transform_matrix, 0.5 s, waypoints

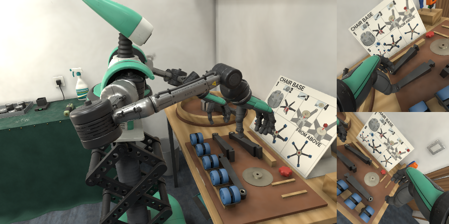R 386 -427 263, -2 0 -100, 97 26 -1, 49, tips 15 15 124, 21 79 125, 4 79 125, -13 80 122, -28 81 109. L 412 -98 135, 1 -14 -99, -100 7 -2, 49, tips 15 -15 124, 21 -79 125, 4 -79 125, -12 -80 122, -27 -81 109. Base. Camera 71 -1015 637, 11 90 -41, 98 -17 -9
right matrix: -0.262 0.965 -0.015 0.386 0.965 0.262 -0.001 -0.427 0.003 -0.015 -1.000 0.263; gripper: 0.049; thumb: 0.015 0.015 0.124; index: 0.021 0.079 0.125; middle: 0.004 0.079 0.125; ring: -0.013 0.080 0.122; little: -0.028 0.081 0.109
left matrix: -0.076 -0.997 0.007 0.412 -0.987 0.074 -0.142 -0.098 0.142 -0.018 -0.990 0.135; gripper: 0.049; thumb: 0.015 -0.015 0.124; index: 0.021 -0.079 0.125; middle: 0.004 -0.079 0.125; ring: -0.012 -0.080 0.122; little: -0.027 -0.081 0.109
base: 0.000 0.000 0.000

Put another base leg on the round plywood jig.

right matrix: -0.262 0.965 -0.015 0.386 0.965 0.262 0.000 -0.427 0.004 -0.014 -1.000 0.263; gripper: 0.050
left matrix: -0.055 -0.998 0.009 0.415 -0.985 0.053 -0.164 -0.167 0.163 -0.018 -0.986 0.091; thumb: 0.014 -0.015 0.124; index: 0.021 -0.079 0.126; middle: 0.004 -0.080 0.125; ring: -0.012 -0.079 0.122; little: -0.027 -0.082 0.109
